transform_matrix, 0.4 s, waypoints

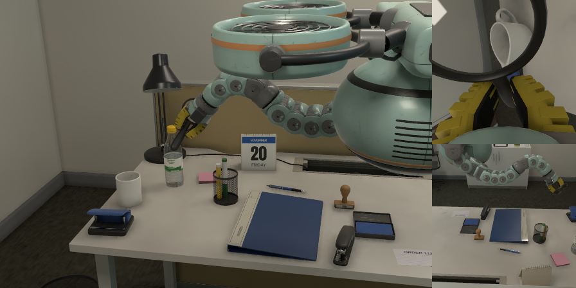R 277 580 287, 13 65 -75, 5 -76 -65, 15. Camera -1103 185 775, 91 20 -35, 21 -98 -3
matrix: 0.990 0.053 0.129 0.277 -0.045 -0.755 0.654 0.580 0.133 -0.653 -0.746 0.287; gripper: 0.015

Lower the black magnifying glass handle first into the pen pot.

matrix: 0.827 0.497 0.264 0.331 0.208 -0.706 0.677 0.541 0.522 -0.505 -0.687 0.273; gripper: 0.011
